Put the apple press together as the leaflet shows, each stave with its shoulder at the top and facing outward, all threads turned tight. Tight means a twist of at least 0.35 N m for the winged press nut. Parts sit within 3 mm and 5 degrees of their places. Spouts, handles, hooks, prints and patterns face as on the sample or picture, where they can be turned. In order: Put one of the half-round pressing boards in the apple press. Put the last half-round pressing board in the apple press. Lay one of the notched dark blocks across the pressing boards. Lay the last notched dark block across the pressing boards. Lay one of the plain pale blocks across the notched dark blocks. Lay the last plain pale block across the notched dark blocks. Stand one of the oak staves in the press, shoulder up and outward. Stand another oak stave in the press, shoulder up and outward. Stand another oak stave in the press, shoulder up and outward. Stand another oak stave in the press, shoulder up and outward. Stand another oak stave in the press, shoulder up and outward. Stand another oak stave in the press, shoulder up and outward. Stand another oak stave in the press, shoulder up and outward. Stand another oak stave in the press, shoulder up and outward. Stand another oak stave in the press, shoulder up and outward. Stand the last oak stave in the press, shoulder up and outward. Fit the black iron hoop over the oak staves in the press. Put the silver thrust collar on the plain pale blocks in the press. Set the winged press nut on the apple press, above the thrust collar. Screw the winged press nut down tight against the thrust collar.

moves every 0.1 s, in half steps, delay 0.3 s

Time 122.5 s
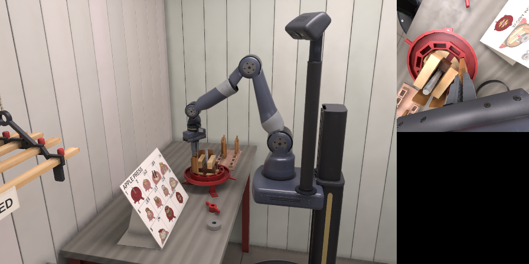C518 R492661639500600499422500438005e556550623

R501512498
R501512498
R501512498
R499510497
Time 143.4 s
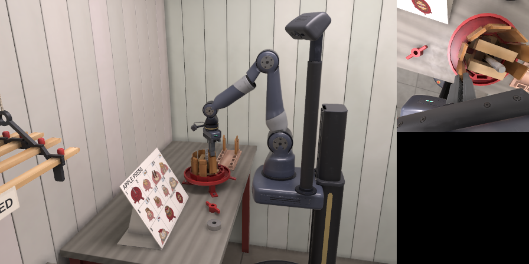C518 R513659633500600500464500593005e574544618

R499512497
R499512497
R501512498
R501512498
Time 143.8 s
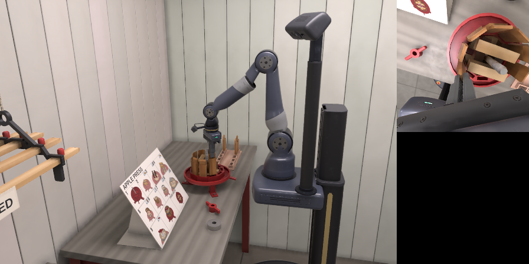C518 R513661633500600500464500593005e573545618

R499512497
R499512497
R501512498
R501512498
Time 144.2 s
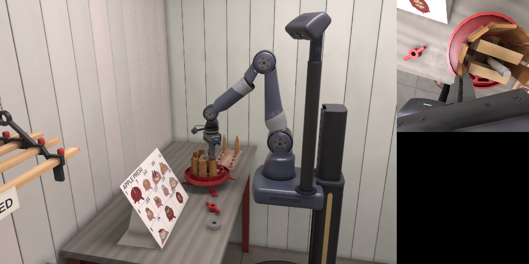C518 R513663633500600499465501593005e571545619

R499512497
R499512497
R501512498
R501510498
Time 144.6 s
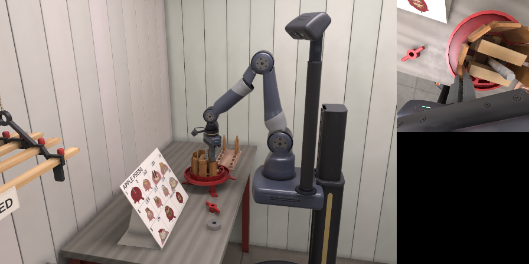C518 R513666633500600500464500593005e569546619

R499510497
hold
hold
R501502498
